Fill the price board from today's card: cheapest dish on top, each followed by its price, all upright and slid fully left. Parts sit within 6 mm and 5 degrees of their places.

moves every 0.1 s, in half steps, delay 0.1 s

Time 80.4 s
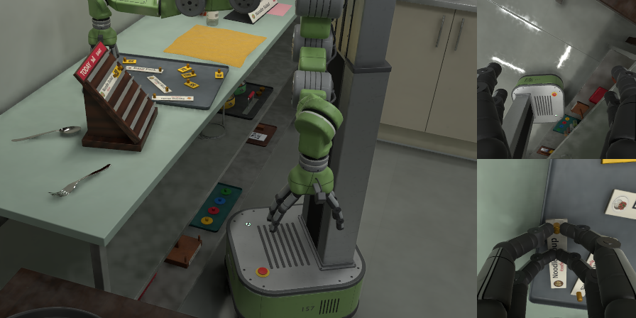C533 R395722721500600499600500505005t519490647i518511647m482504646r482493646e472653711 L548706505500600500401500489126t518574647i518426647m482426647r482574647e554664579

R502460501i500466480m500471481r500529482
R502448501
R502452501
R502466501e496476499 Le500502500
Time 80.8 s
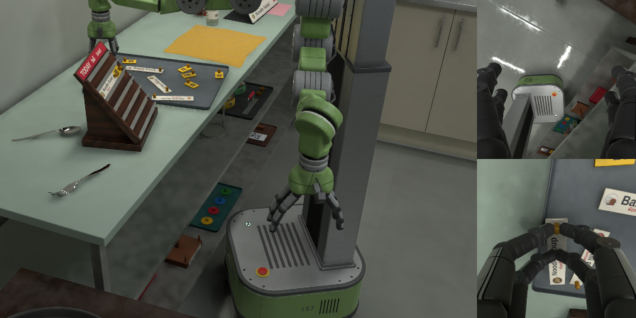C533 R395714721499600500600501505003t519491646i518511647m482504646r482494645e472651711 L548706505500600500401500489126t518574647i518426647m482426647r482574647e554664579

R502482501501500498500
hold
hold
hold
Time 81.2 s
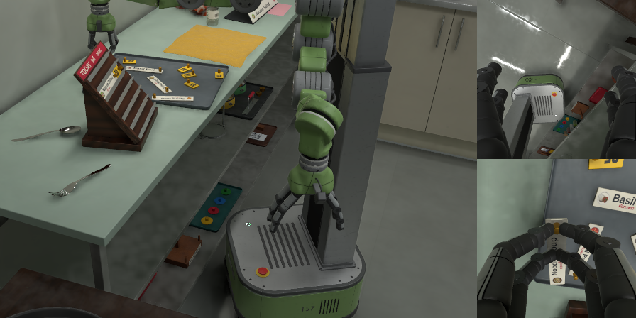C533 R395709721500600500600500505003t519491646i518511647m482504646r482494645e471648711 L548706505500600500401500489126t518574647i518426647m482426647r482574647e554664579

R513494494501500504500
R526488485501502511500
R545482470502504520500e574562480
R562478457505504525500e600576471
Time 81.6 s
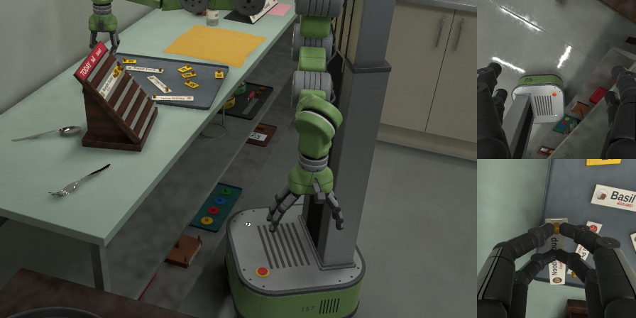C533 R397708719496600500600504505003t519491646i518511647m482504646r482494645e476651709 L548706505500600500401500489126t518574647i518426647m482426647r482574647e554664579

R577478445507504530500
R583478438510506535500
R590482441509506537500
R594482444507504538500
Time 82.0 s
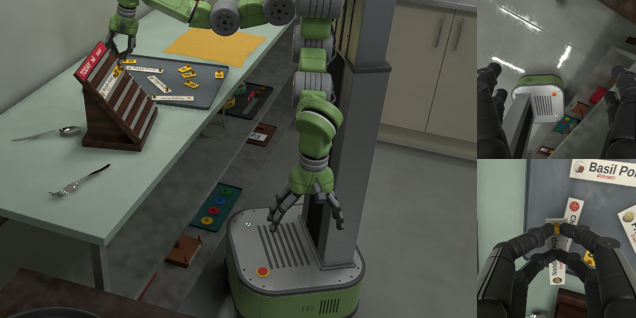C533 R412703708473596506596527502003t519491646i518511647m482504646r482494645e502667703 L548706505500600500401500489126t518574647i518426647m482426647r482574647e554665579

R598482452500504540500
R600480457495502541500
R601482459493500542500
R601486459490500545500
